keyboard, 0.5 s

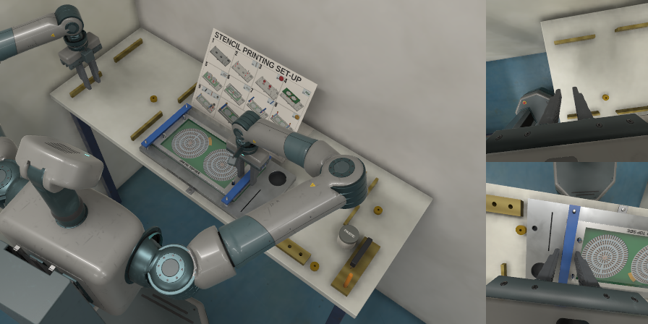R 16 1285 819, 0 100 0, -78 0 62, 39. L -509 1180 1133, 0 100 0, 62 0 78, 29. Base. Camera 1339, 0 83 56, 100 0 0

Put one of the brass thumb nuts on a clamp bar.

R> d13 r27 s18 q15
